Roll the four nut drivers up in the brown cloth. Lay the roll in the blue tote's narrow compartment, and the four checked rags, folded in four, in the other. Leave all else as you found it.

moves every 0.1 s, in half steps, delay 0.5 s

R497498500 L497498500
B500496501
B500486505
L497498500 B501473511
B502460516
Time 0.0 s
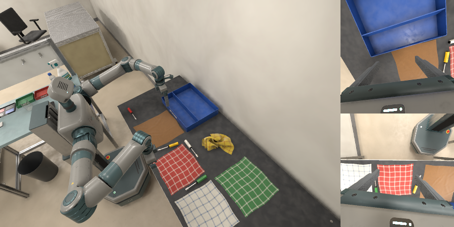C549 R444733357500600500461500592128e390665292 L455744492500600500539500408128e390689545

B502450519
B503443521
B503440523
B503440523
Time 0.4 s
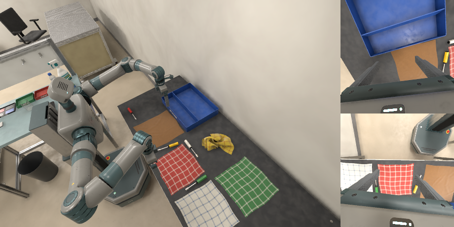C549 R448733354500600500459500591128e395666288 L456744489500600500541500409128e390689541

B502444522
B502452518
B502463514
B501476509
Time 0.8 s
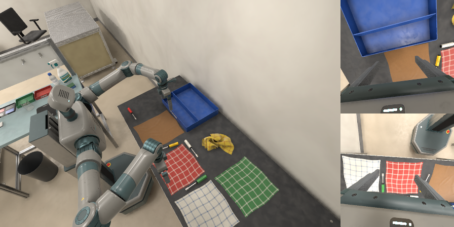C549 R462734343500600500454500589128e413666273 L463744478500600500546500411128e393689526

B500489504
hold
hold
hold
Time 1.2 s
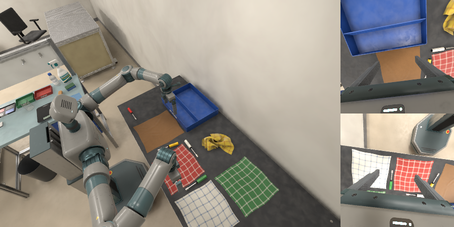C549 R475734333499600500450499586128e430665261 L469744468500600500550501414128e397689513

R500500497
hold
hold
hold
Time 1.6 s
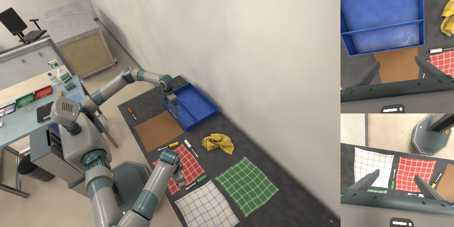C549 R476733332500600500449500586128e432665260 L469744467500600500551500414128e397689511

hold
hold
hold
L483498505500508500497
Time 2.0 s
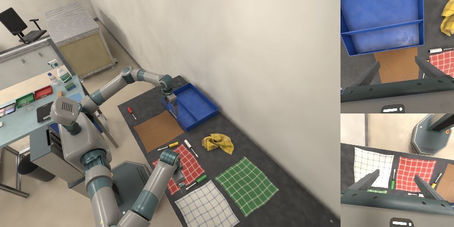C549 R477733332499600500449500586128e432666259 L470744466500600500551500414128e397689510

L466498514500516500491
L440500525500528500500
L422500532500536500494
L410502537500542500500
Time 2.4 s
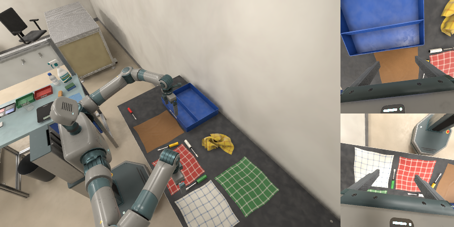C549 R477733332500600500449500586128e432665259 L469744467500600500551500414128e397689510

L406502538500544500494
L405504537499544501500
L403506538499544501494
L402508540499544501500e424510560
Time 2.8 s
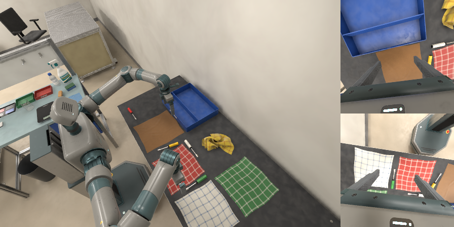C549 R477733332499600500449500586128e432665259 L461744470500600500539500408113e392690517

L402510543499544501493
L402512543500544500500
L399514543500544503493
L398516544501544501500
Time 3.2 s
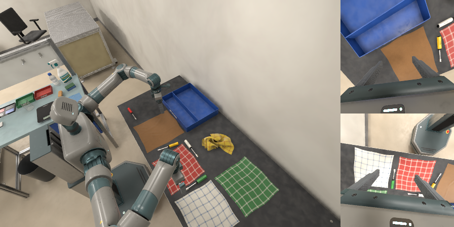C549 R477733332499600500449500586128e432666259 L444745477501600500510500401101e380692528

L396518545500544503492
L393520548499544501500
L391522548499544501492
L389524550500544500500
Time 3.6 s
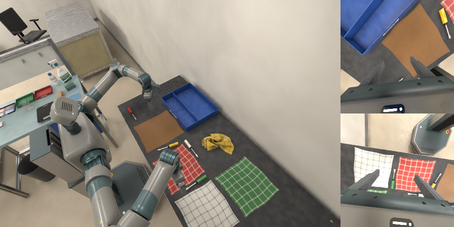C549 R476733332499600500449500586128e432666259 L429747483501600500487500401087e365694538

L389528550501544501493
L389530552501544501500
L389530552500542503491
L390534551500540503500
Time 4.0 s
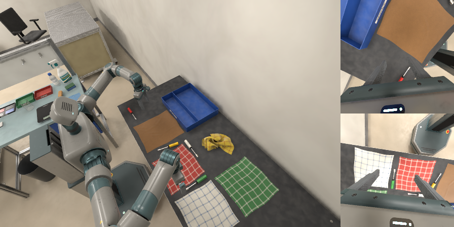C549 R477733332499600500449500586128e432666259 L411751491501600500461500408071e348698546

L393540551499538501491
L399554548500538500500
L408562546500534500496
L423558536501528501500
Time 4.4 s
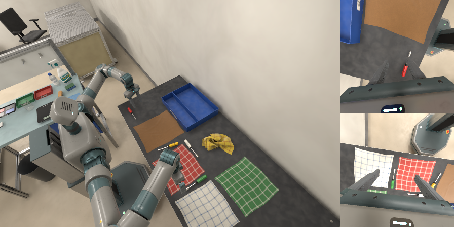C549 R476733332499600500449500586128e432666259 L392756499501600500439501421055e326703551

L443546528501520501500
L466526517
hold
L496502501500502500500
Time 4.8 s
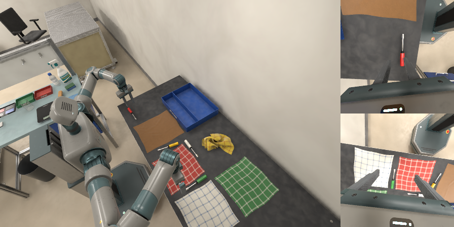C549 R476733332500600500449500586128e432666259 L375764508501600500422500437042e302707551

hold
hold
hold
R496498501
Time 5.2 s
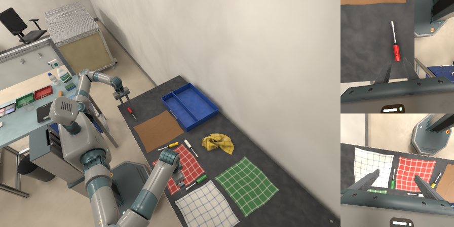C549 R476733332500600500449500586128e432665260 L367771511500600500417500444042e291709549

R494500506504500501500
R490504513508502503500e500502500
R487508521513504504500e500506497
R481508529515506507500e500506497
R475510541521506510500e500508497
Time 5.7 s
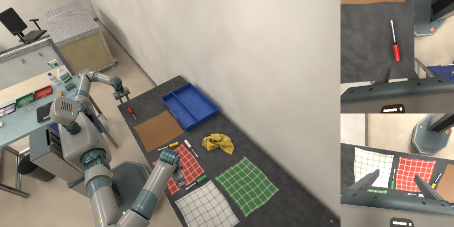C549 R476733332500600500449500586128e432665260 L367771511500600500417500445042e292709549

R473510549525508512500e499514493
R468508559531510515500e497516491
R465506567535512516500e499520490 Le500492500
R464502575539514520500e499522490
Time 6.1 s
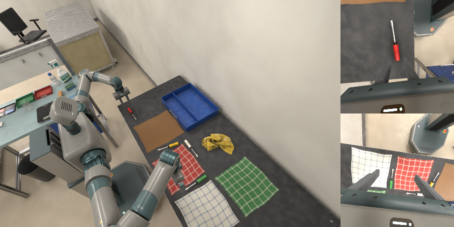C549 R475734335497600506451493587128e432666259 L368771511500600500417500444042e292709549

R462496582542518523500e499526487
R465486587546522525500e499530487
R468476593549526527500e497532486 L497498500
R472468594551530529500e497536486
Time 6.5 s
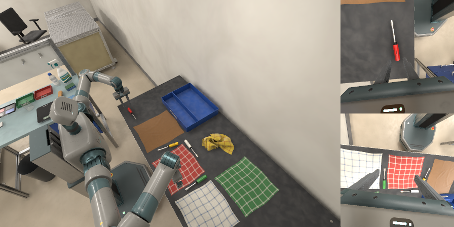C549 R470736343491598520456478587128e431669258 L368771511500600500417500444042e292709549

R481460595552534533500e500540486
R490450593553538537500e500542486
R503442589555542542500e502544487
R517436584555546544500e502546487
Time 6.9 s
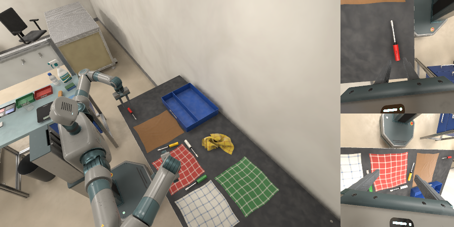C549 R464735358482588545470452582128e431673255 L368771511500600500417500444042e292708549

R533434574553552549500e502550487
R550438563552556553500e503552489
R566446550547558557500e506552492
R582460538545560560500e509552494
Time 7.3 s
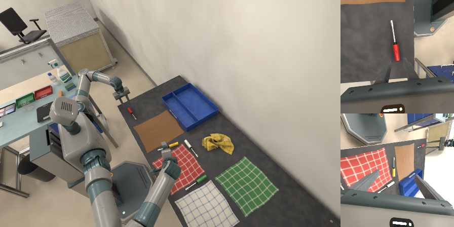C549 R461729374478566572499426567128e431679253 L367771511500600500417500444042e291708549

R593478524539562566500
R600502508535566570500
R605528496527566574500
R602558484522566577500
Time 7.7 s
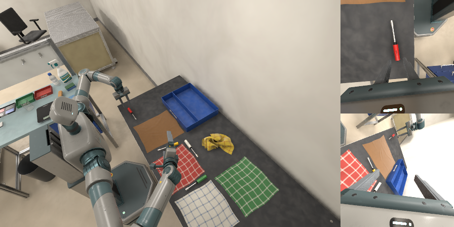C549 R467718387489535593539415536128e431687251 L367771511500600500417500444042e291708549

R594586476517566581500
R581612471512564584500
R565634470506562586500
R547652471499558588500e531574520
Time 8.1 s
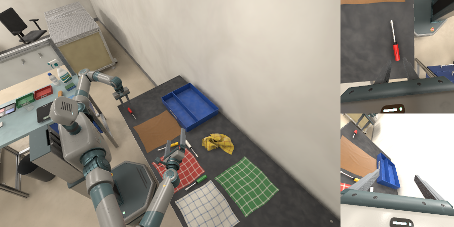C549 R484715391516514598576435497128e433695251 L367771511500600500417500444042e291708549

R529658481496554588500e539576529
R514648497496548585500e550574543
R507628521496542579500e563576556
R502602542498536572500e573574572
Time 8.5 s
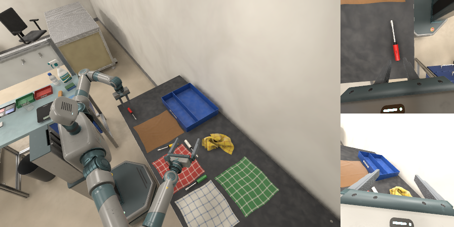C549 R500730388544520588589479460128e436705252 L367771511500600500417500444042e291708549

R501568558497526557500e574560579
R498542569497520548500e575548586
R493526576495514544500e577534593
R488514579494512540500e575522597
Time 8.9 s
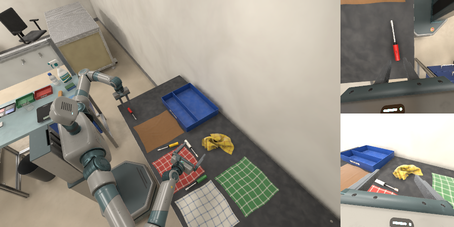C549 R506756385552546572573520435128e443717258 L367771511500600500417500445042e291708549

R482508579491508537500e571512596
R474502576488506534500e567502597
R467498572485504531500e563492595
R458494566481502529500e560482598
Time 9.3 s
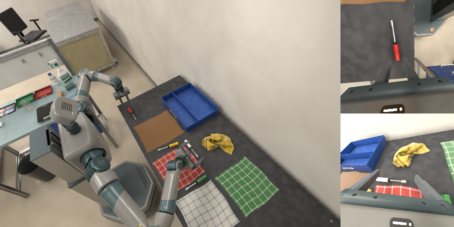C549 R506768397542566563549542424128e455726272 L367771511500600500417500444042e291708549

R451490556478500527500e554474595
R447488546476500527500e548468592
R444486535473498524500e543462590
R443486525471496519500e537456584
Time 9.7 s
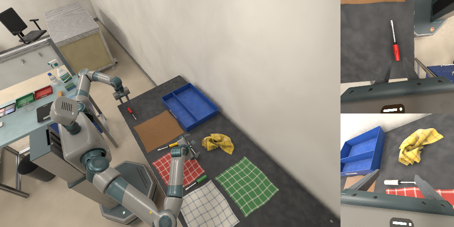C549 R503770408531576558537546419128e467727289 L367771512500600500417500444042e291708549

R442486515470496518500e532456581
R443484505469494514500e526454572
R446482497469496514500e522456571
R452480491469494511500e518456561
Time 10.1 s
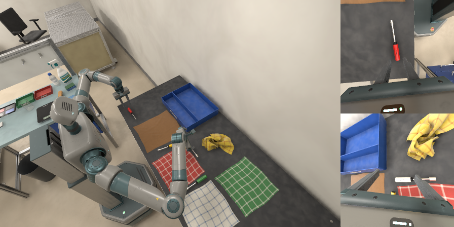C549 R495769418518587547529541414128e475722305 L367771512500600500417500444042e291708549

R456480487470496510500e515456561
R461478485473494507500e512458552
R468478484474496505500
R473478484479496504500
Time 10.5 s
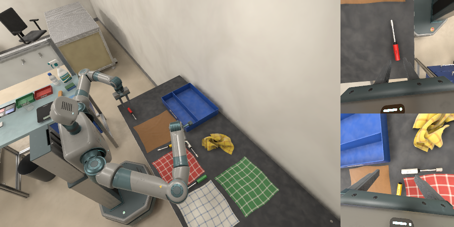C549 R485766421508595531528528408128e480714317 L367771512500600500417500444042e291708549

R476482484482498504500
R480486486483498503500e504478527
R483488488487498501500e503482523
R490490493492498500500e501480518
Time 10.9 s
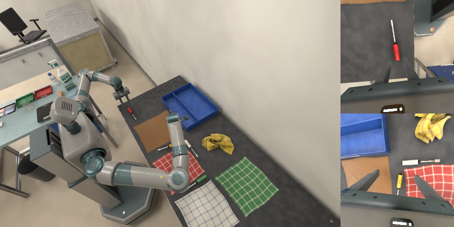C549 R478763419502599514530513405128e482707326 L367771512500600500417500444042e291709549

R494496494e500492508
Re500496506
hold
hold
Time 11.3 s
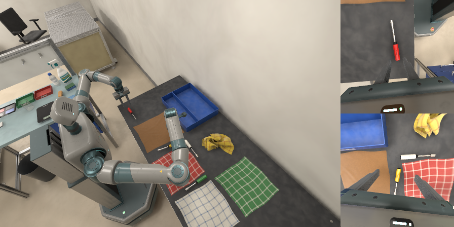C549 R474760416500600503531503405128e482703331 L367771512500600500417500444042e291707549

hold
hold
hold
hold
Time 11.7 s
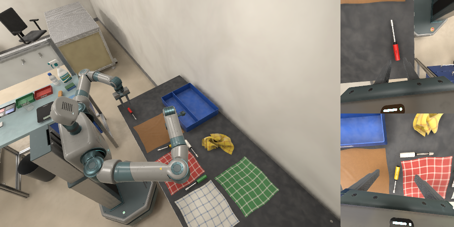C549 R473760416500600500532500405128e482701332 L367771512500600500417500444042e291708549

R499496496
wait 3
R499510496500500500487 L500500497
R499522496500500500460 L500504497
R497540497500500500464 L500512497
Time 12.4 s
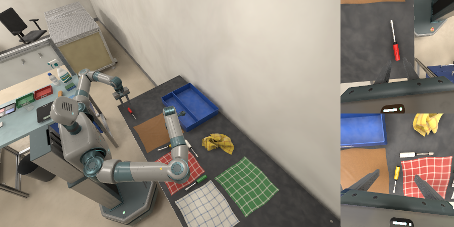C549 R473759416500600500532500405128e482701332 L367771512500600500417500444042e291708549

R499552499500500500467 L499520499500500500497
R499562499 L499526499
R500564497500500500479 L499530499
R497562497 L499532499
R497556497 L499530499
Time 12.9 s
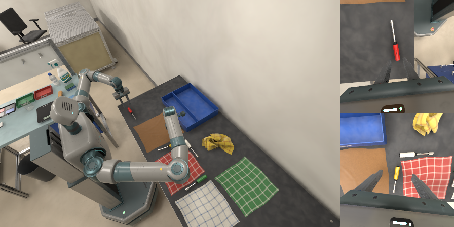C549 R473762415500600500532500405087e482703331 L367771512500600500417500444042e291708549

R499546499 L497526497
R500536497 L500522497
R500528497 L500520497
R500524497 L500520497
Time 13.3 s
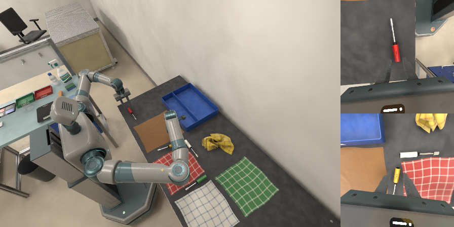C549 R473772416500600500532500405038e482709331 L367776512500600499417500444039e291710549

R499520499 L499516499
R499516499 L499512499
hold
hold
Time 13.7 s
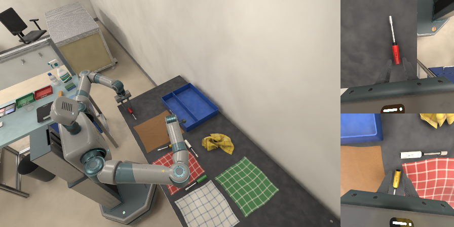C549 R473780416500600500532500405038e482714331 L367781512500600499417500444039e291712549

hold
R499498499500500500462 L500498497500500500461
hold
hold
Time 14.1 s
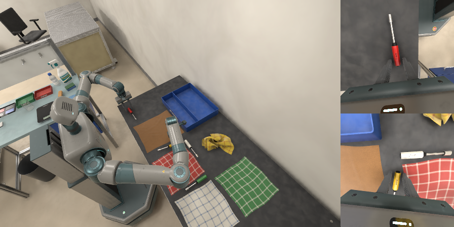C549 R473784415500600500532500405038e482716331 L367784512500600500417500444039e291713549

hold
hold
hold
hold
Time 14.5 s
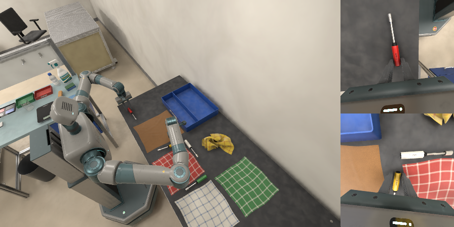C549 R473784415500600500532500405021e482716331 L367784512500600500417500444021e291713549

hold
L499496496
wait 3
R500486497500502500500 L500484497
R499470499500506500500 L503470494
R497452500500512500500 L509452489
R497444503500520500500 L516444482
R494454506500530500500e503472511 L527452476500502500500
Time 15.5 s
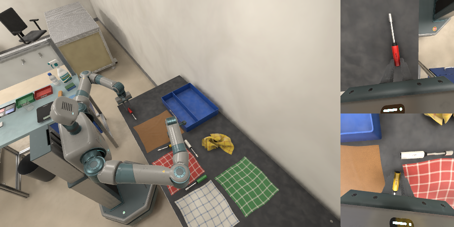C549 R473784415500600500532500405021e482716331 L367784511500600500417500444021e291713549

R491468508500538500500 L536468471
R489482511500542500500 L543482467500504500500
R486488511500544500500 L546488464
R484490513501544501500 L547490462500504500500e582500504
